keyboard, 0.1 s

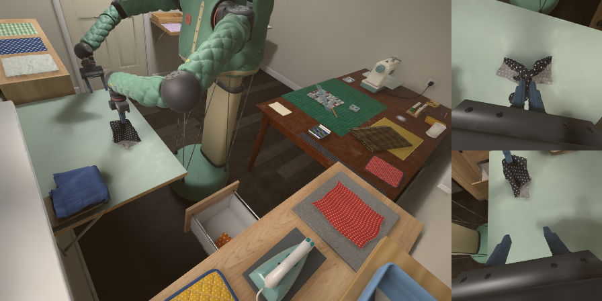R -592 734 1134, 42 73 -53, -78 0 -62, 66. L -396 747 915, -1 100 0, 62 0 -78, 9. Base. Camera 1663, 11 69 72, 99 -16 0

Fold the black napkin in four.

L> d6 f5 w4 x3
